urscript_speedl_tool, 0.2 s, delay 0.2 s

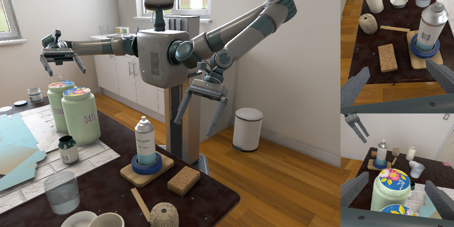R -457 261 1023, 54 37 -76, -78 -10 -61, 128. L 71 395 738, -42 77 -47, -74 0 67, 128. Camera 562, -1 42 91, 100 2 0

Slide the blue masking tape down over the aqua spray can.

speedl(in_tool([0.000, 0.000, 0.000, 0.00, 0.00, 0.00]), a=5) # right
rq_move(0) # right
speedl(in_tool([0.000, 0.000, 0.000, 0.00, 0.00, 0.00]), a=5) # left
rq_move(0) # left
